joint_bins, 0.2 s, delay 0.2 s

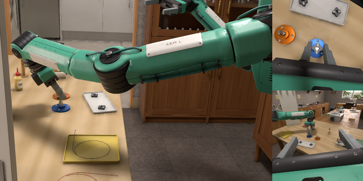R joints 35 36 -8 102 -75 64 -52, 641 -214 1079, 37 93 -7, 92 -36 17, 110. L joints 69 26 -55 40 -92 103 -112, 732 277 816, -28 -44 -85, -83 56 -1, 29. Torso joints 564. Camera -66 1156 1285, 46 -81 -36, -86 -51 5

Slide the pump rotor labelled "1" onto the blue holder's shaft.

128 128 128 128 128 128 128 255 128 128 128 128 128 128 128 1 128
